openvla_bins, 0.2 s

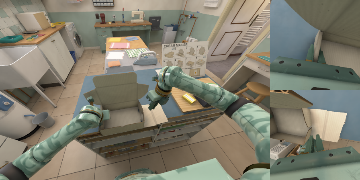R 92 95 497, -24 72 66, 85 -17 49, 9. L -192 154 540, -11 25 96, 98 -14 15, 9. Base. Head -12 46. Camera 525, 0 -70 -72

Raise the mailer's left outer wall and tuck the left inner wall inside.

146 132 129 121 150 165 15 128 128 128 128 128 128 15 128 128 128 128 128
